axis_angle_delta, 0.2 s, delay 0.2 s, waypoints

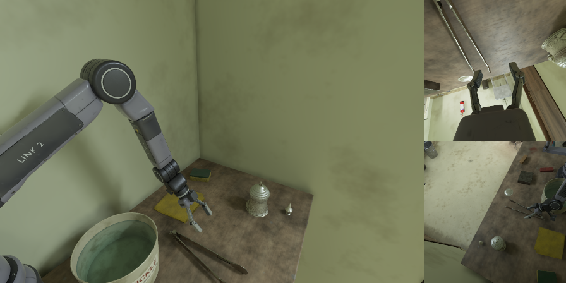R 428 -193 984, 14 -54 -83, 99 7 11, 55. Camera 58 -452 1478, 77 47 -44, 52 -85 0

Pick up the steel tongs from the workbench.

position: -3.5 5.9 -2.0; rotation: 0.35 0.41 -0.84 12.0
